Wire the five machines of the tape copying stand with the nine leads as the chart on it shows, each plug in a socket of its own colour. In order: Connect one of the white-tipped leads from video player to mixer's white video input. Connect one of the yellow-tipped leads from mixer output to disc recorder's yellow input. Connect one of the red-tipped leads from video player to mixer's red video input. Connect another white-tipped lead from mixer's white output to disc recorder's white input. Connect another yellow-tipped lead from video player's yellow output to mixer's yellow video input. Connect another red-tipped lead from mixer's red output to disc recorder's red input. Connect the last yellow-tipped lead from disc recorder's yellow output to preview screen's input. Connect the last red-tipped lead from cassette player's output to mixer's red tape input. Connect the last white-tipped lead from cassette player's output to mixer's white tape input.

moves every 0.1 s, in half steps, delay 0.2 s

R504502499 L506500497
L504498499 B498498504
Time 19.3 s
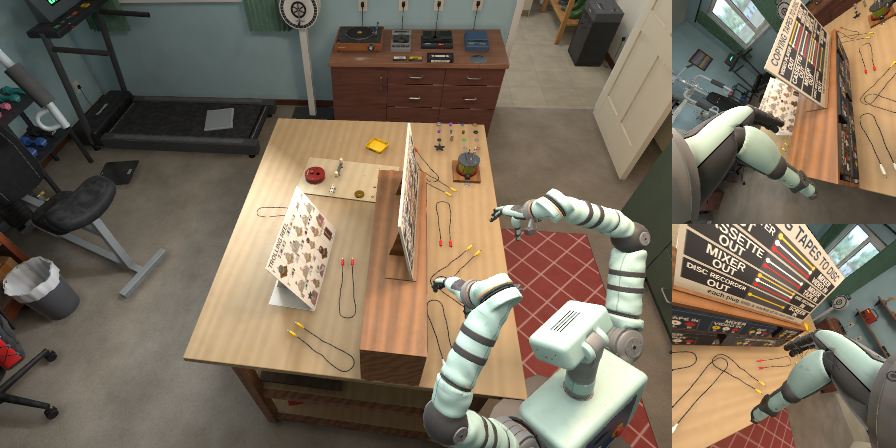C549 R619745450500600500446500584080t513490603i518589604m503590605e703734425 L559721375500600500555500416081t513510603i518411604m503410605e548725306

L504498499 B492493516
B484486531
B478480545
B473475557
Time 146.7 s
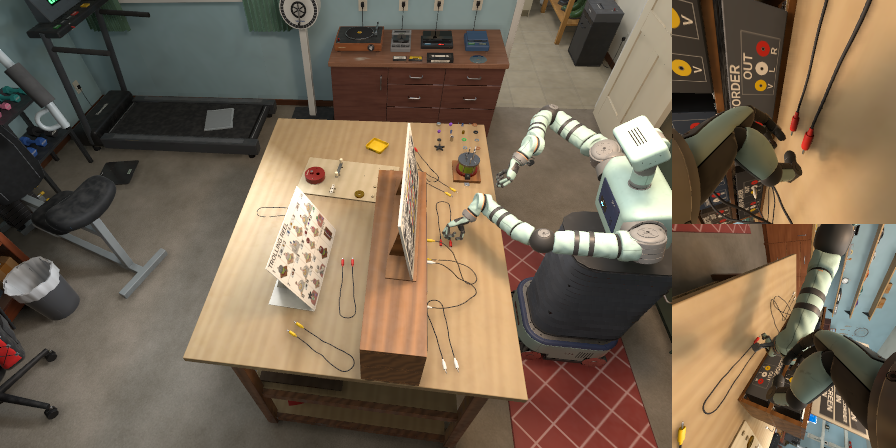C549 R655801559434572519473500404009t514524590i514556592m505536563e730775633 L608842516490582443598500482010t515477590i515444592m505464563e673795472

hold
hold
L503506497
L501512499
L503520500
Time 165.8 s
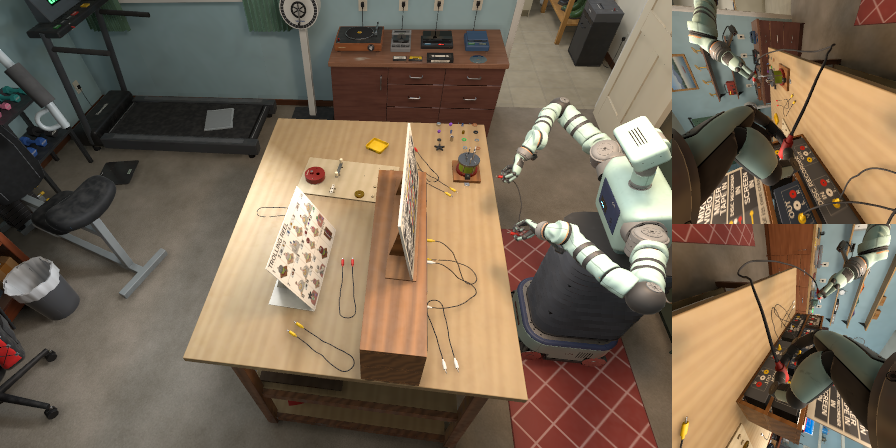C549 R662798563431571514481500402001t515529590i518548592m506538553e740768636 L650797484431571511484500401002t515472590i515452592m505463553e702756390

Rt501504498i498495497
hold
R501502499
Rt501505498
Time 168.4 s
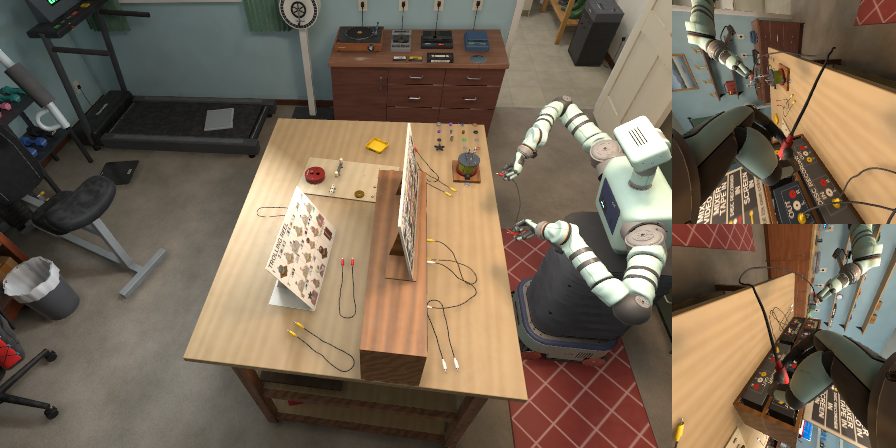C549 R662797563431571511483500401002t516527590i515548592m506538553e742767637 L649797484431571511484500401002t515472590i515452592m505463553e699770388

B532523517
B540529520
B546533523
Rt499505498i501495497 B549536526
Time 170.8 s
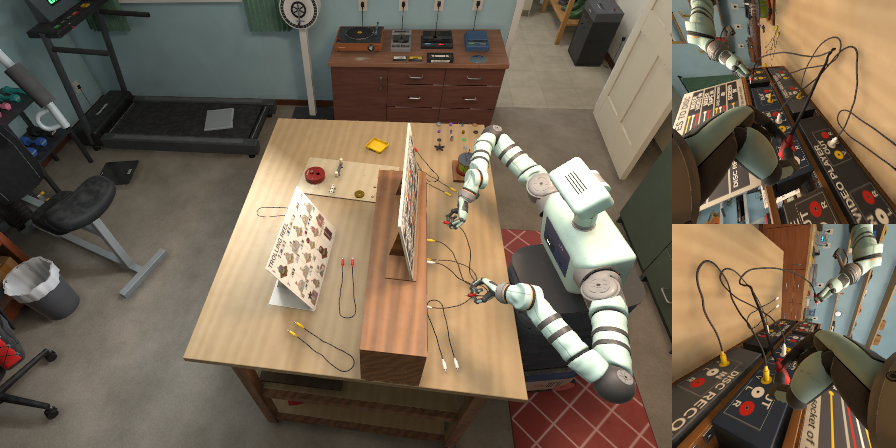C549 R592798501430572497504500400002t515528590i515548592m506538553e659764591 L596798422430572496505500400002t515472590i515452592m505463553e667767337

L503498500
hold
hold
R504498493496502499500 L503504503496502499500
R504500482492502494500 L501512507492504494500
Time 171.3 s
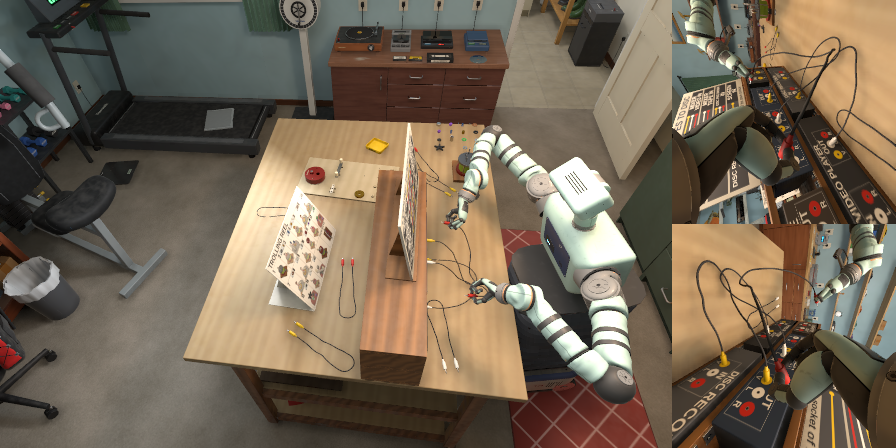C549 R592798501430572497504500400002t515528590i515548592m506538553e659764591 L596798422430572496505499400002t515472590i515452592m505463553e667767337

R503502469486504491500 L498520513486506491500
R503502455480506486500 L496530516480506488500
R505502445475508483500 L493536518475508486500
R505502439470508481500 L491540520472510483500
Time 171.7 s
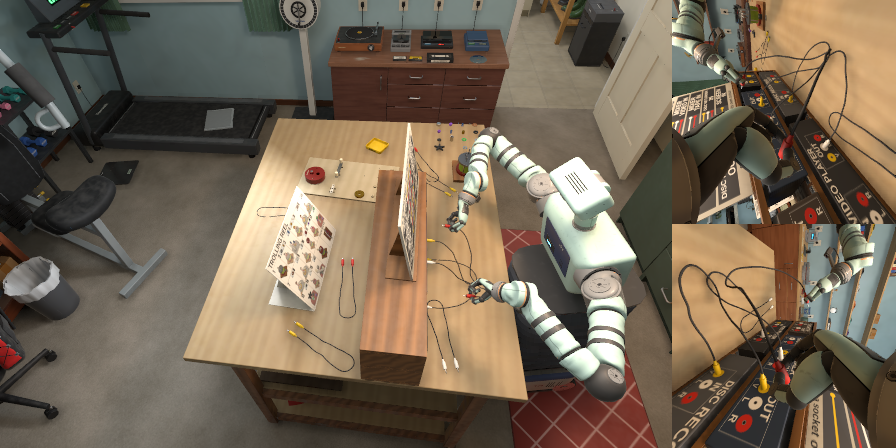C549 R592798496434575493501492400002t515528590i515548592m506538553e655766590 L595801423434575492501491400002t515472590i515452592m505463553e663768339

R506502438469506483500t501506498i501494497 L493540521469508483500t500494497i501505497
R508504436469504483500t501507497i501493496 L494542523469506486500t500493496i501506496
R505508439470504484500t501508497i502492495 L493544524470506487500t501492496i502507496
R502512445472504488500t501509496i502491495 L491550525475504488500t501491496i502508496
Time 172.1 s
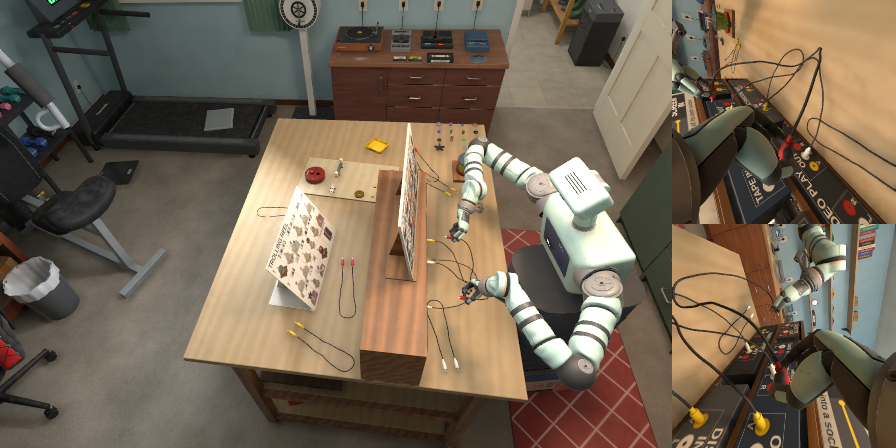C549 R593799482445581480493471405002t515528591i515548592m506538553e645773584 L593811427443579479492469405002t514472590i515452592m505463553e649770347

R492526460479502493500t501510496i502490494 L487556530482502493500t501490495i501509495
R483538474486500494500 L483562534489502497500i501509495
R475542488492500497500 L480568534i502510494
R470538498t501509496i501491495 L477568534499500501500
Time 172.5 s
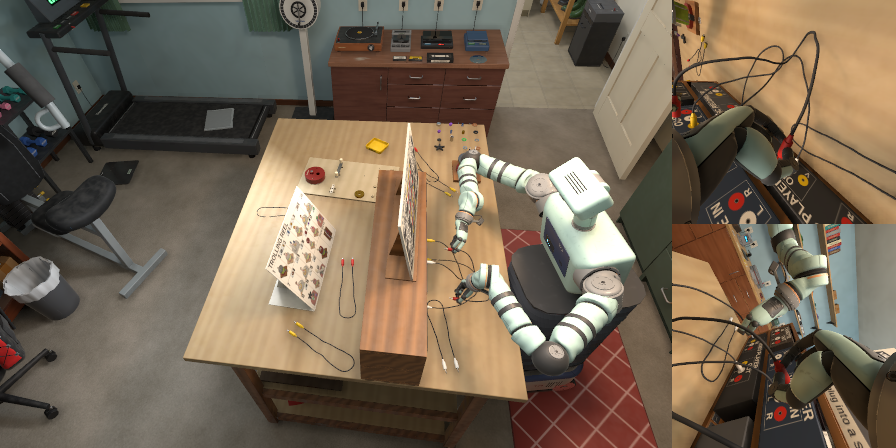C549 R590803472451581466488455411002t515528591i516548592m506538553e638785578 L589823433448579467486454412002t514471590i515451592m505463553e637773358

R469526503500500500500t501508496i501492495 L477558531
R472516503t501505498i501495497 L474544525
R480508503t501504498 L470530518
R489504500 L469516514
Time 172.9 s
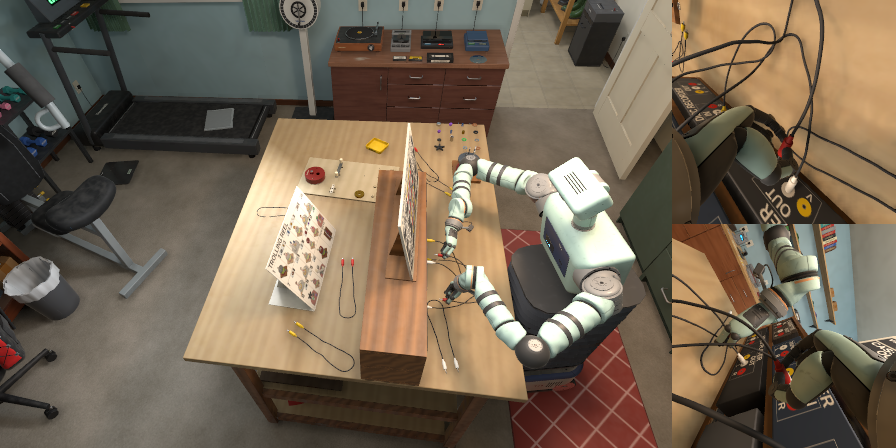C549 R582810472452580464487453413002t515528591i515548592m506538553e637790576 L583836440448578465486452413001t514471590i517452592m505463553e631782367

R497502497 L472508511
R504502496 L474504508
L483502505
R509502497 L493500504t503491496
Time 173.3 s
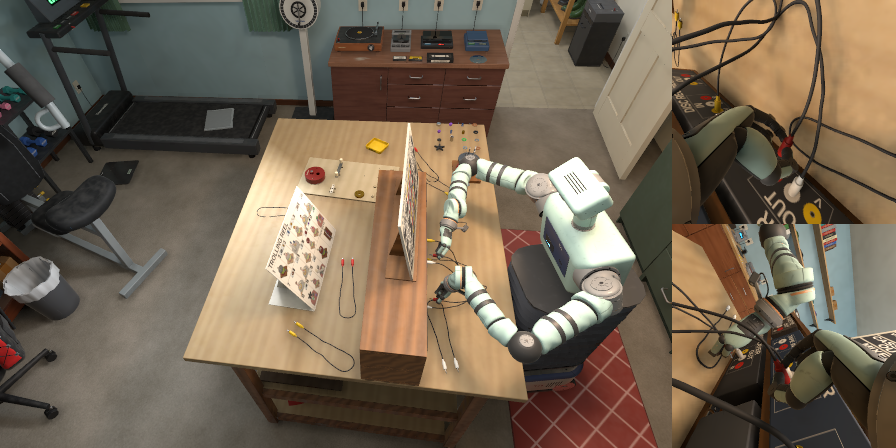C549 R579811472452580464487453413002t515527591i515547592m506538553e636789576 L576840443448578466486453413001t514471590i517452592m505463553e628786372

L499500501t503492497i500509496
Lt502495498i499506497m500499499
Lt502496499i499505498
hold
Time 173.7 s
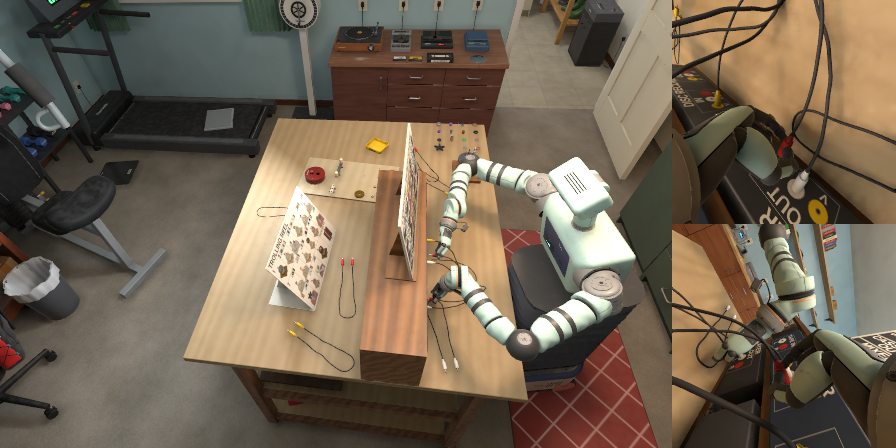C549 R578811472452580464487453413002t515527591i515547592m506538553e636789576 L573840443448578466486453413002t515471590i517452592m505463553e628787374

hold
hold
hold
R509502494 L506498497
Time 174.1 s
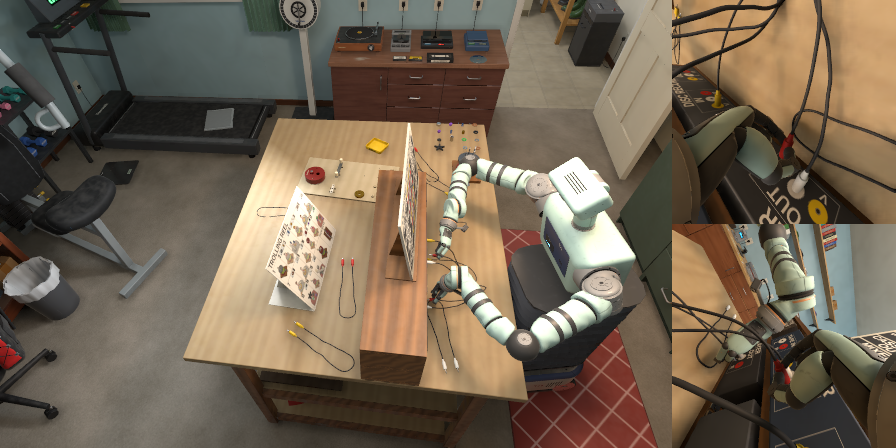C549 R578811472452580464487453413002t515527591i515547592m506538553e636789576 L573840443448578466486453413003t516472591i515452592m505462552e628787374

hold
hold
hold
R506500494500498497500 L500500500
R503500494500496497500 L497500500500502497500
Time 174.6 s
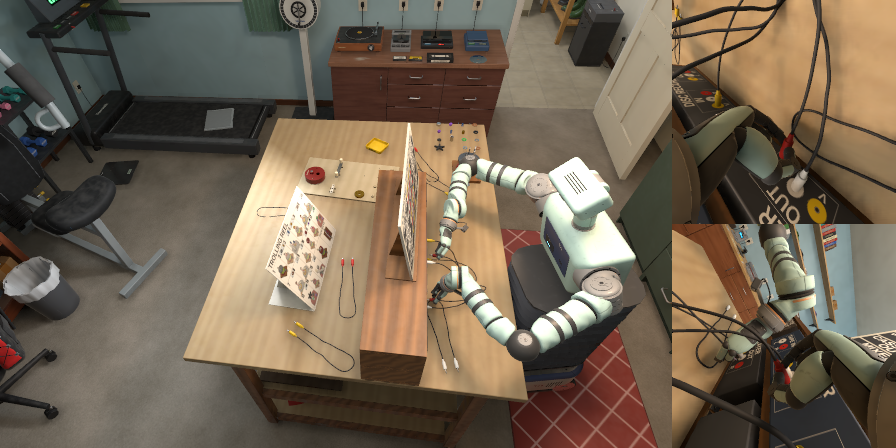C549 R578811472452580464487453413003t515527591i515547592m506538553e636789575 L573840443448578466486453413003t516472591i515452592m505462552e628787374

R501500496 L497498500500504497500
R504498496499498499500 L497498500
R507500496
hold
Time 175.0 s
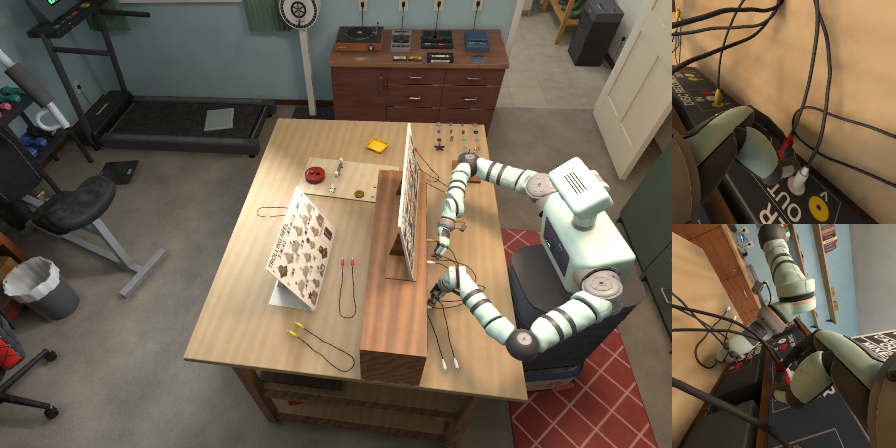C549 R577810472454581463488453413003t515527591i515547592m506538553e636788575 L572840443448579467484453413003t516472591i515452592m505462552e627787374

hold
R506502497503498500500 L500500500500502500500
R503502497 L497500500
R501500496 L497500503500502500500
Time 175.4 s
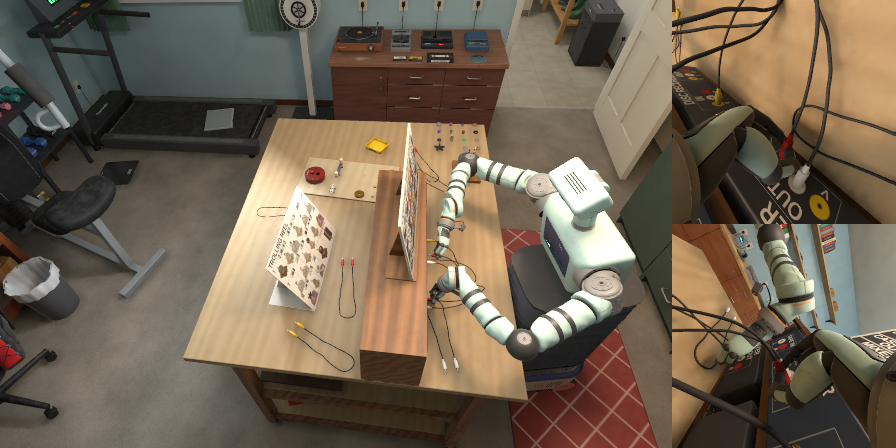C549 R577810472454581462489453413003t515527591i515547592m506538553e635787575 L571840443448579467484453413003t516472591i515452592m505462552e627787374

R501502496 L497500503
R500502497 L496498501
R501502499 L497498500
hold
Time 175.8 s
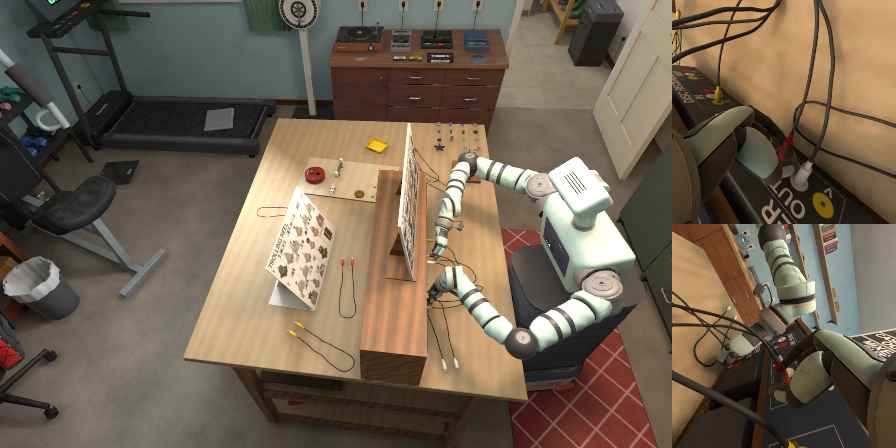C549 R575810472455581463489453412003t515527591i515547592m506538553e635786575 L569840443448579468483453413003t516472591i515452592m505462552e627787375

R507500496500500500500 Lt499494497i501505497
Li501506497
R507502496 Lt500492496i501507496
Li501508495
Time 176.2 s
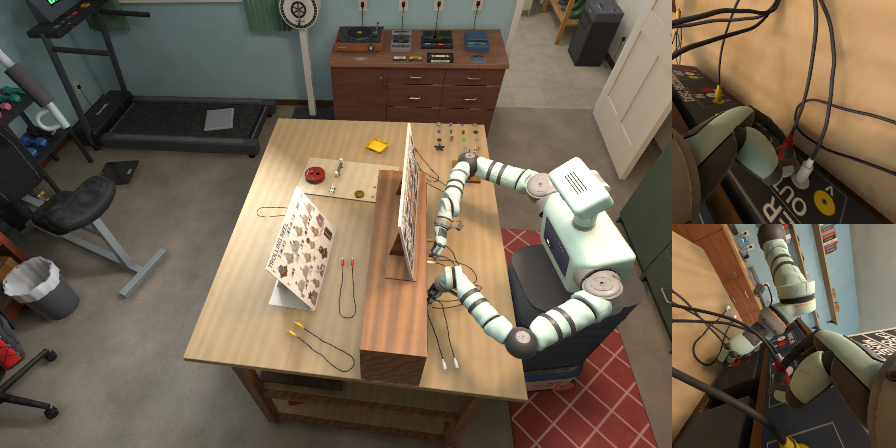C549 R575810472455581462490453412003t515527591i515547592m506538553e635785575 L569840443448579468483453413003t516472590i515452592m505462552e627787376

Lt501491496i502509495
Rt499506498i501494497 L501500501t501487494i503512493m500501501
R504502496t500509496i502491495 L499500501t502481489i504517488
R500502497t500510495 L494500500t502479487i505519486
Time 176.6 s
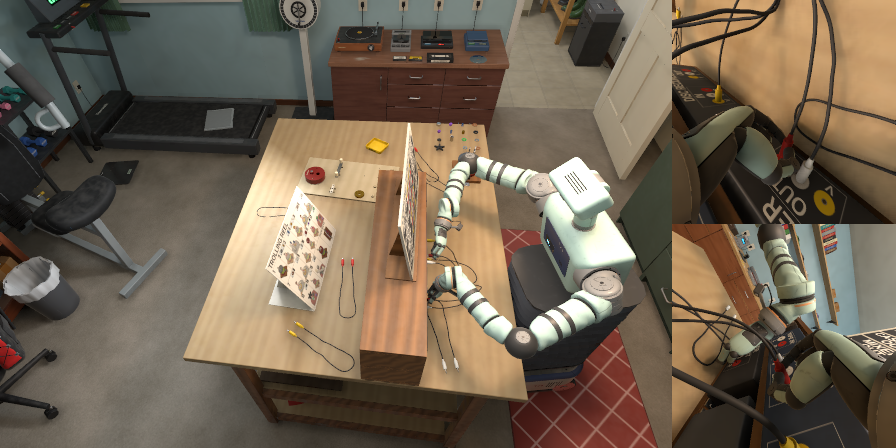C549 R575810472455581462490453412003t515527591i515547591m506538553e635785575 L569840443448579468483453413003t516472590i515452592m505462552e627787376

R499502499t500512494i502489493 L494500500
R497502497t501515493i502487492 L494500500
R497502497t501516492i502485490 L493500499t502479486
R497504497t501518490i503484488 L492500497
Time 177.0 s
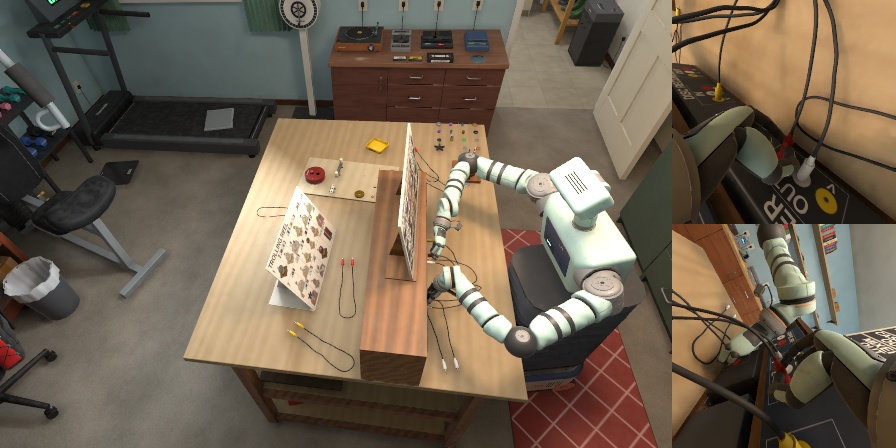C549 R574810473455581462490453412002t515528590i517547591m506538553e634785574 L568840444448579468483453413002t516471591i515452592m505463553e626787377

R496504499t502520488i504482486 L490500498
R494504500i504481485 L489500500
R493504501 L489500500t501481488i505520485
R490506501i504481486 L487500501
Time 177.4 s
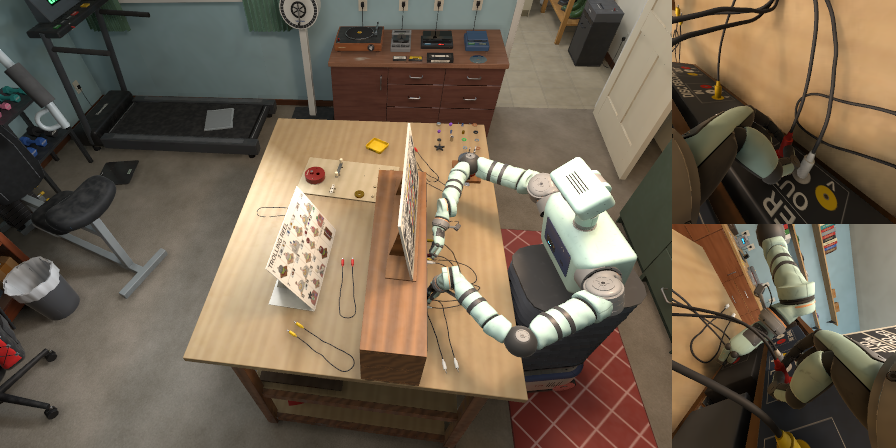C549 R573810473455581462490453412002t516528590i516547592m506538553e634785574 L567840443448579468482453413001t517470590i515451592m505463553e626788377

R490506501 L486500503
R490504501 L489500503
hold
hold
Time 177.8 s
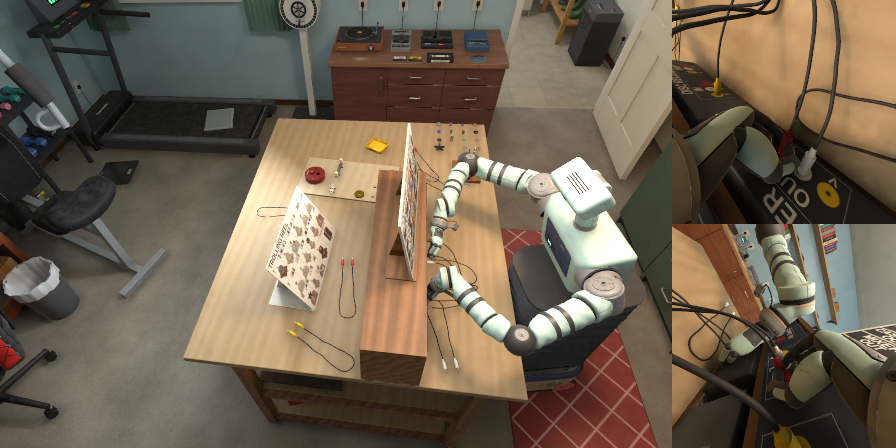C549 R571811473455581462490453412001t518529590i516548592m506538553e634786573 L565840443448579468482453413000t517470589i515451592m505463553e626788378

hold
Rt499510495i502489493 Lt500490495i502511494
R500504500t499500500i500499500 L494498500t500499500i500501500
R503504500t500499500i500501500 L497498500t500501500i500499500
R507504499t500498500i500502500 L501500501t499502500i500499500
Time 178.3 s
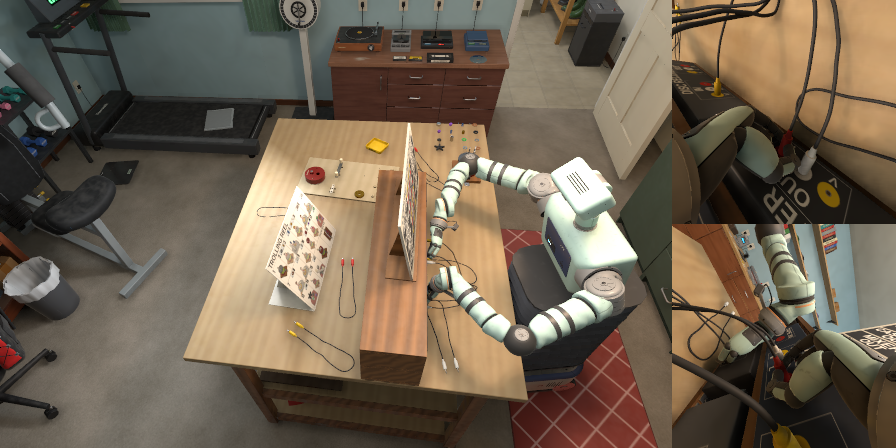C549 R571810473455581462490453412001t518529590i516548592m506538553e633786573 L565840443448579468482453413000t518470589i515451592m505463553e626788378

R514500497t500498500i500502500 L510498502t499502500i500499499
R521494499t500497500i500502500 L518492502t500503500i500498499
R530484502t499496500i499506499m500499503 L525484503t498505500i499495499m500501504
R535478507t498498500m500499506 L530476505t498505501m500500505
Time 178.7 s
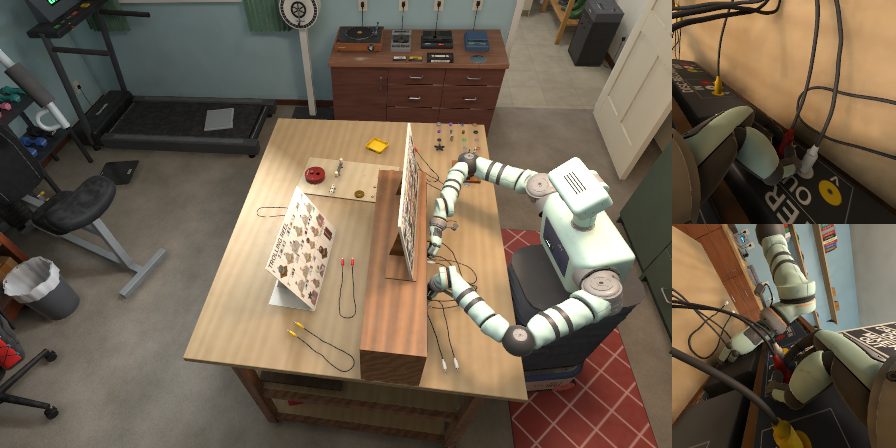C549 R571811474455581462490453412005t518526590i516551592m506538553e634785574 L565840444448579468483453413004t517472589i515449592m505463553e626787378

R542474512t498499500i499503499m500499506 L537472500t498502501i500498500m500500505
R548474517t498500500i499500500m500500505 L543468492m500500505
R551474523504500501500m500500504 L545458478m500500504
R551476529510500504500 L543450464t499500500m500500503
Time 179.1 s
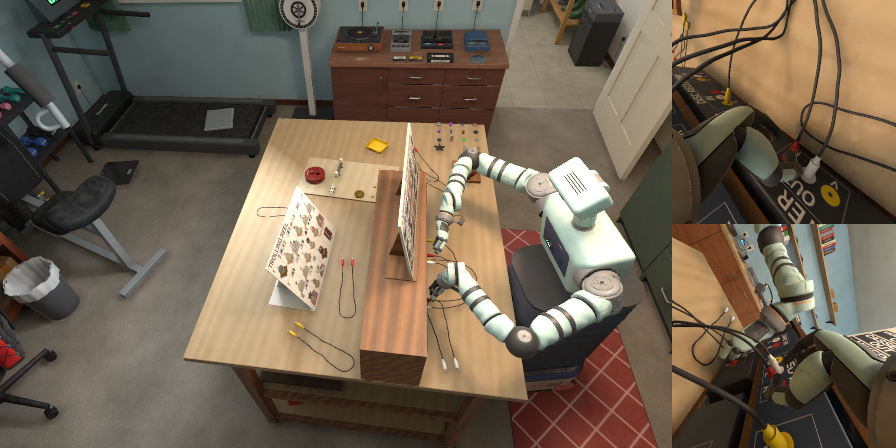C549 R578805477455581462490453412009t516524590i515556591m506536559e637782578 L572835444448579468483453413010t516477590i515445591m505463558e627784375

R544482533515500507500 L533440448
R532488536521500513500 L525432439
R521490536527498516500 L522434442506498500500
R517494534530498516500 L520440449511498503500
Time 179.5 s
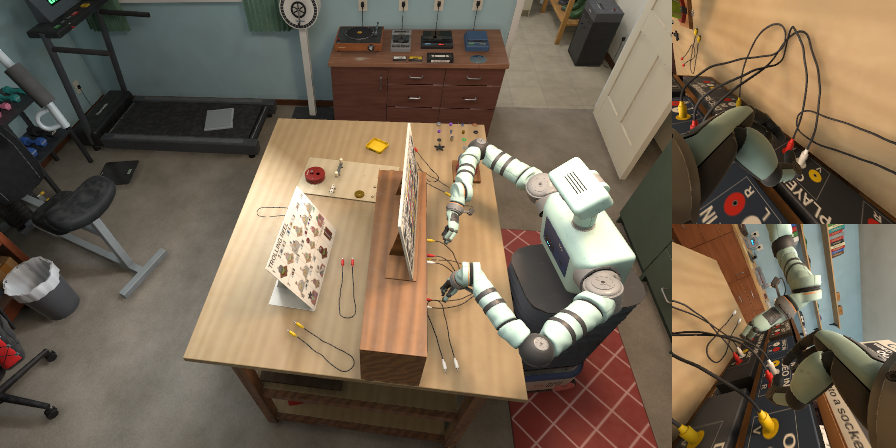C549 R586801485451581470492461408009t515524590i514555592m506536562e645775584 L579822435447579468483453413010t515476590i515445591m505463562e632777366

R515494536530498519500 L523448461517496506500
R517494537529496522500 L527458473523494509500
R515494536528494520500 L530464482528492512500
R514494531525494517500 L531466486531490514500
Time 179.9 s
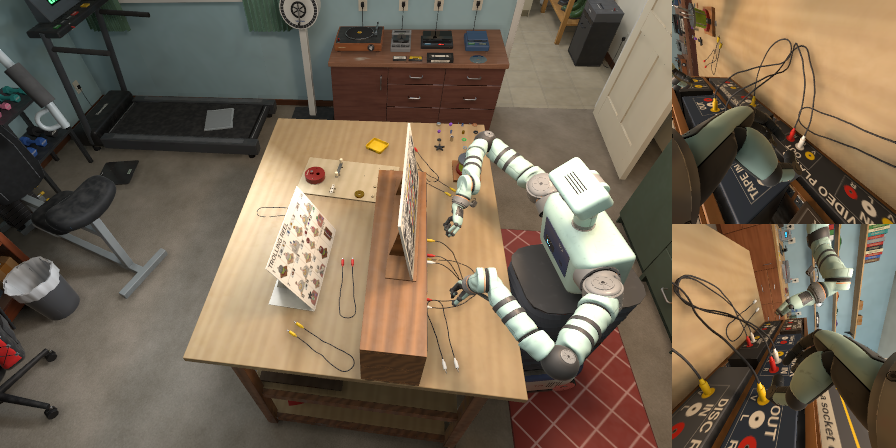C549 R589799494440578486498481402009t515524590i514555592m506536562e651768588 L584810425445580475486462408010t515476590i515445591m505463562e641771354

R511496523520496514500 L531466489532490516500
R507496516513498510500 L530468488530488516500
R506498509 L527472488527488516500
R506500503501500501500 L524476490524490516500
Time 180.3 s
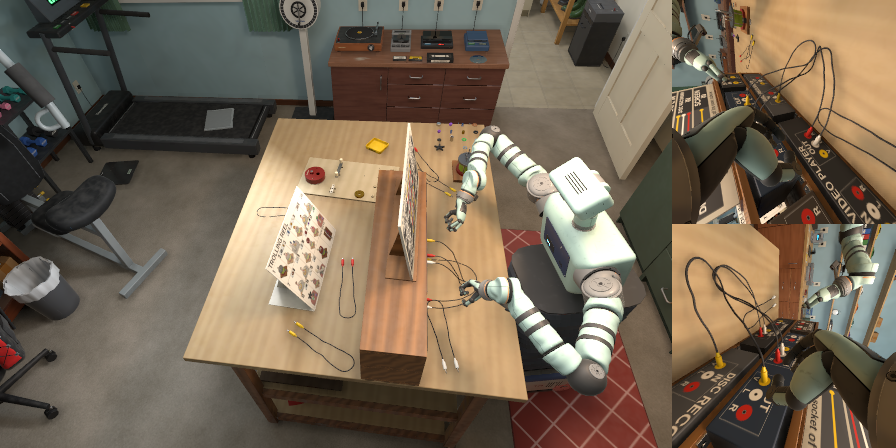C549 R591798500430572496503498400009t515524590i514555592m506536562e657764590 L590802423438577489497483401010t515476590i515445591m505463562e654770343

L520482495517494511500
L514490497510496507500
L507496499
L506498500
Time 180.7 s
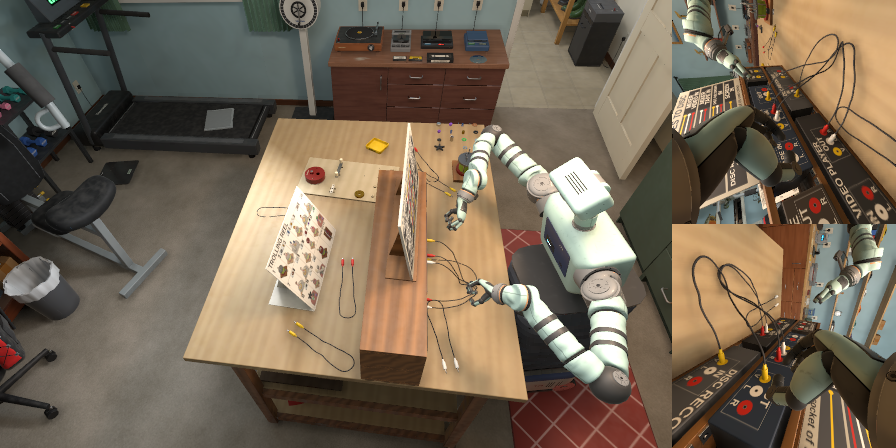C549 R591798501430571497504500400009t515524590i514555592m506536562e658763590 L594797421431572496504499400010t515476590i515445591m505463562e665769337

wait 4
L503500500
hold
hold
R506498500 B500501501
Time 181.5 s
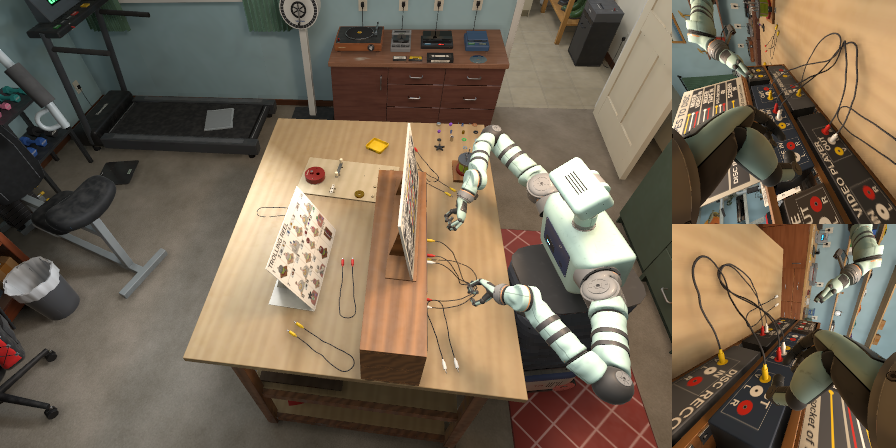C549 R591798501430571497504500400009t515524590i514555592m506536562e658763590 L594797421430572496505499400010t515476590i515445591m505463562e667768337

B496506504
B487516509
B479528515
B472537520
B465542526
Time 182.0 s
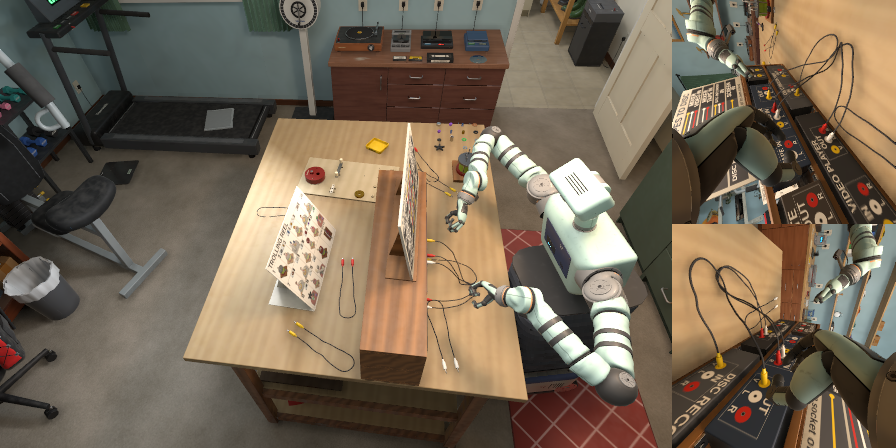C549 R592798498430571496505499400009t515524590i514555592m506536562e659763586 L596797417431572495506499400010t515476590i515445591m505463562e671768333

B460543531
B463543527
B469540522
R494510503 B476534517
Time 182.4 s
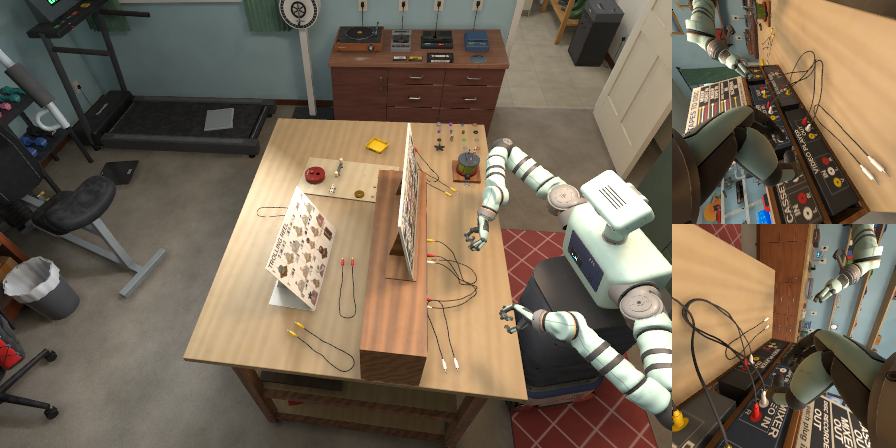C549 R607797470430571491512500401009t515524590i514555592m506536562e662765563 L617796391431571490513499401010t515476590i515445591m505463562e697769312

B482525511
R483514517499500499500 B491513506
hold
hold
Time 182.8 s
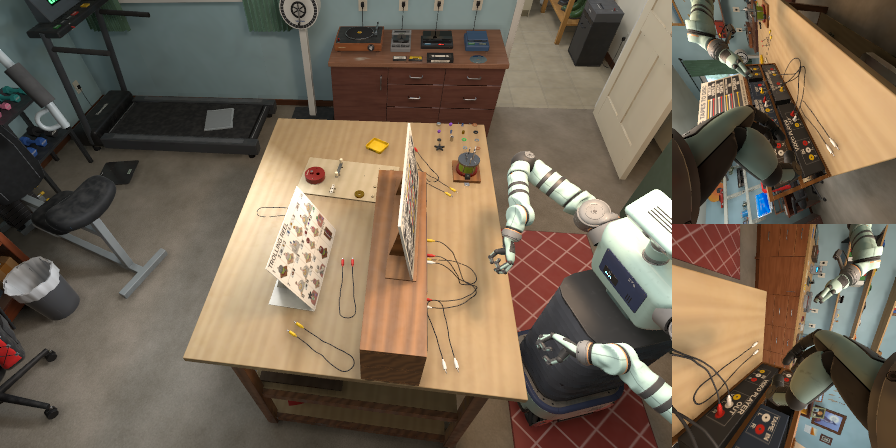C549 R621796447430570488518501402009t515524590i514555592m506536562e669766546 L636796369431571487519500402010t515476590i515445591m505463562e714771298

hold
hold
R510496496
hold
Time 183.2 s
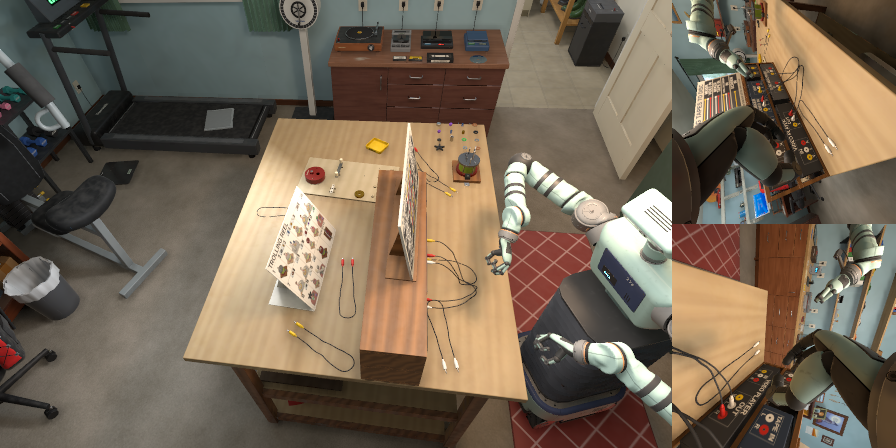C549 R618798449431571487518500402009t515524590i514555592m506536562e669766545 L633797370432572486519499402010t515476590i515445591m505463562e715771298

hold
hold
hold
L503502500
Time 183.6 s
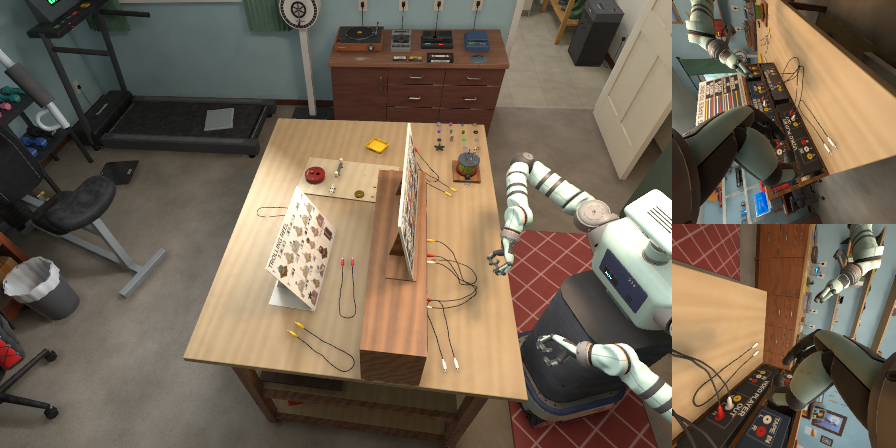C549 R619797448431571487518500402009t515524590i514555592m506536562e669766545 L634797369431571486519500402010t515476590i515445591m505463562e715771298

L499504501500496500500
L490508504500490500500
L480516508500482497500
L472522511500476497500
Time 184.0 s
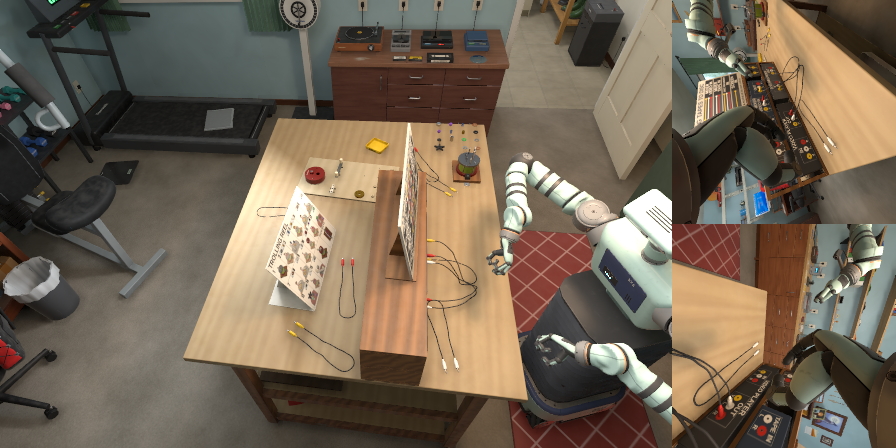C549 R619797448431571487518500402009t515524590i514555592m506536562e669766545 L634797369432572485521500402010t515476590i515445591m505463562e714772298

L463524514501470499500
L459526515503464497500
L459528515501464496500
L459528515500464497500
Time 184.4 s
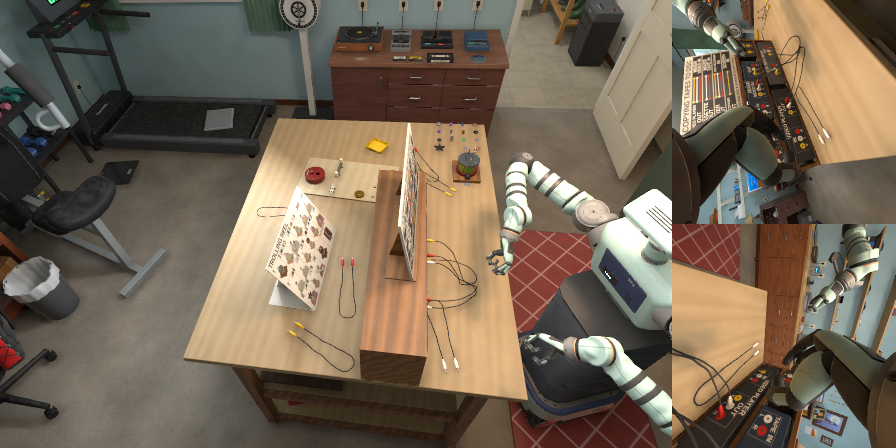C549 R619797448431571487518500402009t515524590i514555592m506536562e669766545 L627801371437573474537500407010t515476590i515445591m505463562e704776301

L459528515501462499500
L459528515501464499500
L459528515501464499500
L457526517503464500500
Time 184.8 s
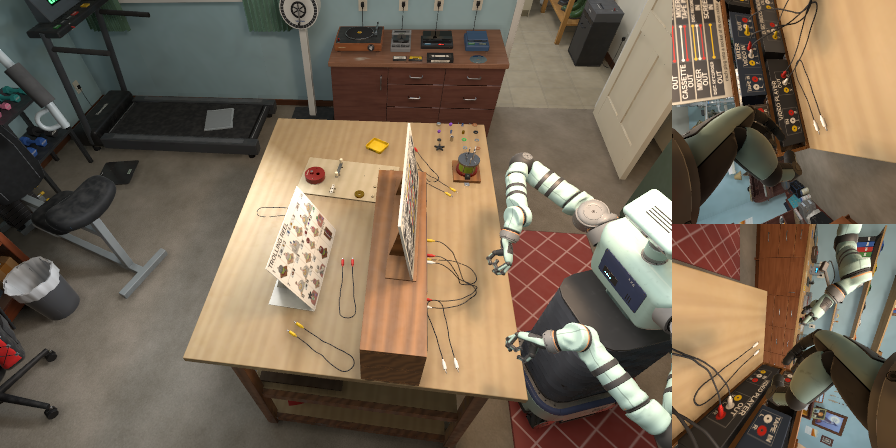C549 R619797448431571487518500402009t515524590i514555592m506536562e669766545 L618808374449576459562499421010t515476590i515445591m505463562e690782310

L459528515504464499500
L457528514504464499500
L457528514503464500500
L459528515501464499500
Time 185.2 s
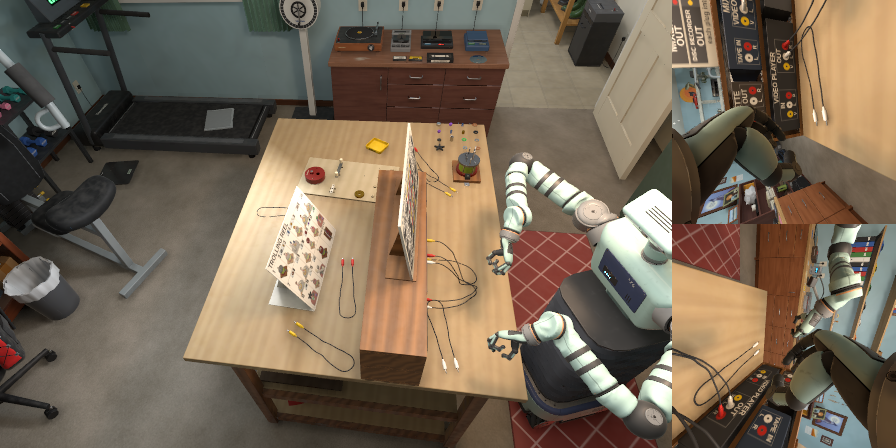C549 R619797448431571487518500402009t515524590i514555592m506536562e669766545 L608814377463577449581500441010t515476590i515445591m505463562e679786321

L459528515504464499500
L457530514503464500500
L457530514503464500500
L460530514504466501500
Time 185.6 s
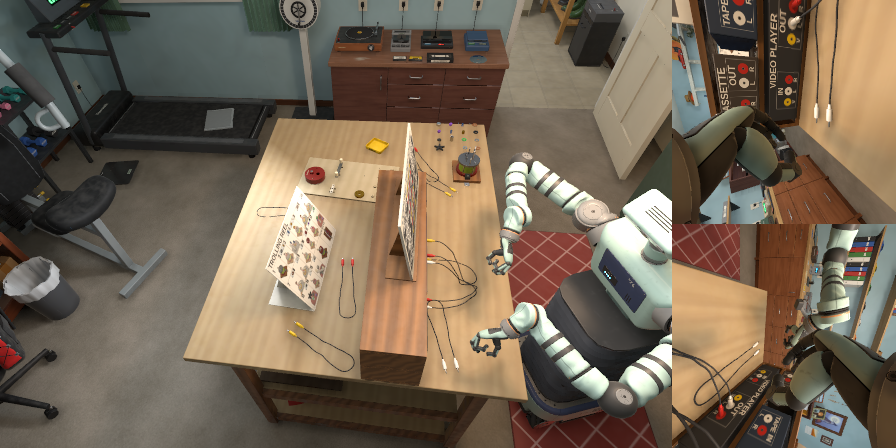C549 R619797448431571487518500402009t515524590i514555592m506536562e669766545 L599820380480579443594499466010t515476590i515445591m505463562e670789335

L462530512504468501500
L466534511504470501500
L476542507503476500500
L484550504501484501500
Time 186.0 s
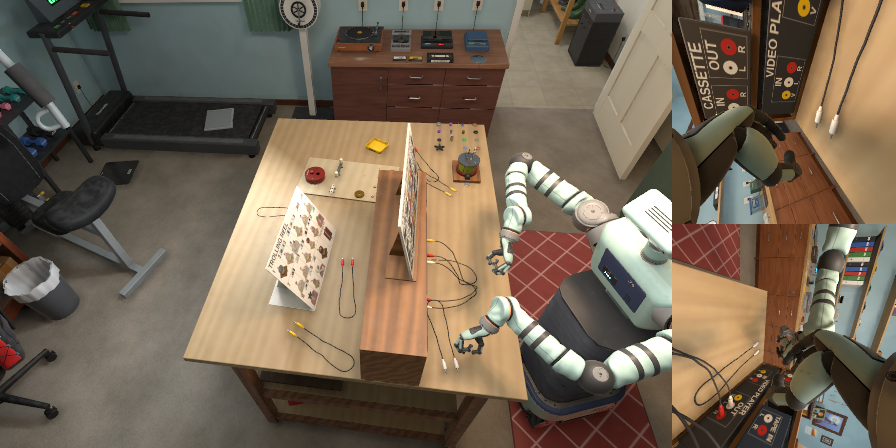C549 R619797448431571487518500402009t515524590i514555592m506536562e669766545 L589826383496581441600499492010t515476590i515445591m505463562e664791351

L493552501
L500550497
L503540497
L503524497
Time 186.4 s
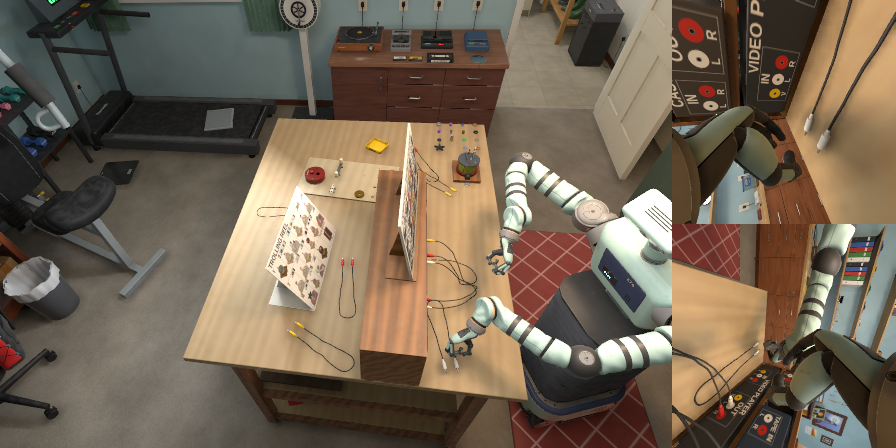C549 R619797449431571487518500402009t515524590i514555592m506536562e669766545 L585836385504582442600500506010t515476590i515445591m505463562e663795362

L503512500
hold
hold
hold
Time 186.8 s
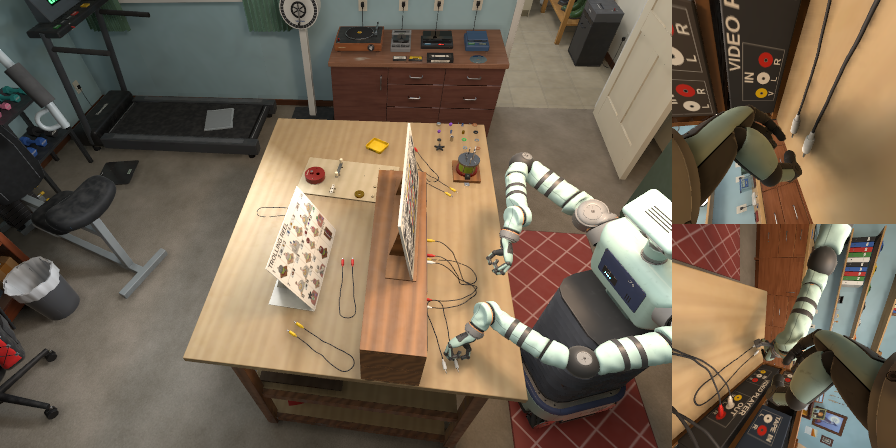C549 R619797448431571487518500402009t515524590i514555592m506536562e669766545 L585842385503582442600500505010t515476590i515445591m505463562e664798362

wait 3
R503502497
hold
R503502497
R503502497
hold
L503502497
L503506497
L504514496
